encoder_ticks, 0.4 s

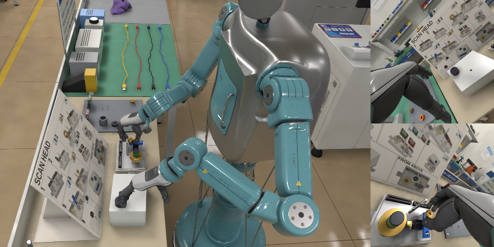R joints 25 3 -50 98 -20 -103 76, 437 -66 865, 1 -1 -100, 84 -55 1, 28, tips 15 25 124, 24 68 126, 6 68 125. L joints 9 59 -10 131 40 -76 37, 414 317 986, 1 0 -100, -100 6 -1, 96, tips 15 12 123, 21 -106 124, 4 -107 125. Torso joints 372. Base. Camera 479 917 1775, -19 -74 -64, -98 17 9
2338,2087,1474,3168,1825,872,2917,28,15,25,124,24,68,126,6,68,125,2147,2718,1936,3541,2507,1178,2470,96,15,12,123,21,-106,124,4,-107,125,372,0,0,2048

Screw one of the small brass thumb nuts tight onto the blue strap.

2351,2262,1454,3285,2065,1114,2614,28,15,25,124,25,68,126,5,69,125,2148,2718,1936,3541,2507,1177,2470,96,15,12,123,21,-106,124,4,-107,125,373,0,0,2048
